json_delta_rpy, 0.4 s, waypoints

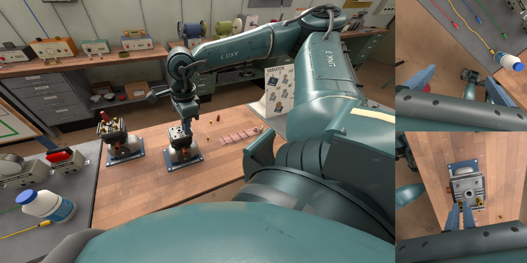R 372 -237 179, -1 0 -100, 96 -28 -1, 9. L 391 391 259, -1 0 -100, 21 -98 0, 110. Base. Head -40 45. Camera 92 -52 497, 54 -46 -71, -64 -77 0

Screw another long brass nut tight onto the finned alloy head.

{"right": {"position": {"x": -1.6, "y": 2.7, "z": -1.0}, "rotation": {"roll": 0.0, "pitch": 0.6, "yaw": -8.3}, "grip": 0.06}, "left": {"position": {"x": 0.0, "y": -0.2, "z": 0.2}}}
